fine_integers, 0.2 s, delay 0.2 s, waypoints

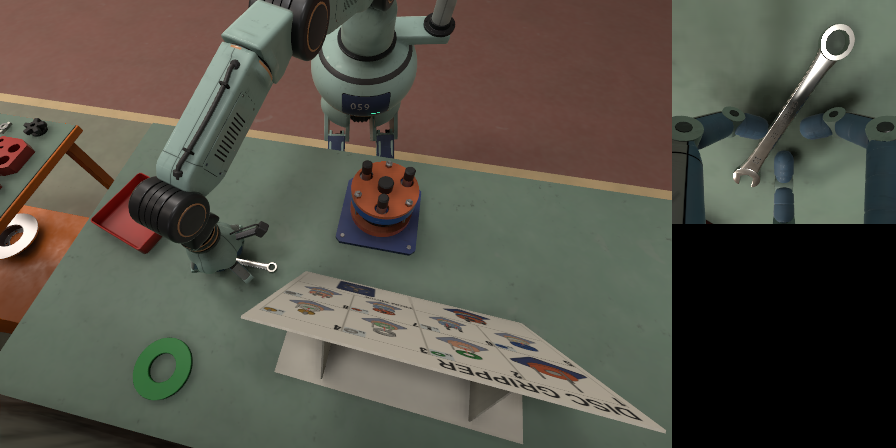R 578 -304 4, -7 3 -100, 97 -21 -8, 31, tips 0 -24 132, 20 12 133, -21 12 133. Base. Camera 817 -82 614, -48 -1 -88, 1 100 -2
57762,-30402,398,-23952,-19251,610,3127,0,-2358,13238,2035,1187,13251,-2060,1184,13280,0,0,0

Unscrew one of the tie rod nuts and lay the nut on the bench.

57777,-30456,2588,-24314,-19543,129,3246,0,-2348,13237,2081,1195,13257,-2040,1173,13268,-4,34,-1
